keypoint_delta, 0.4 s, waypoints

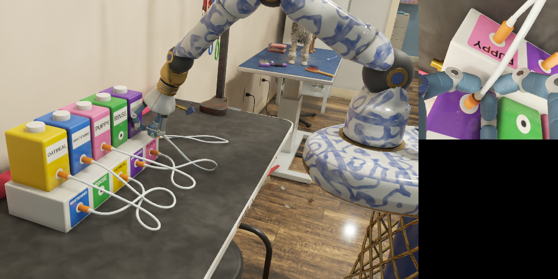R -155 474 1108, -37 92 12, -37 -2 -93, 15, tips 0 -17 132, 13 8 132, -12 8 131. Base. Camera 582, 3 40 92, 100 -7 0

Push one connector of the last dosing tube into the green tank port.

R505490497503501506499501496t500499500i503501502m496502501 B500500500
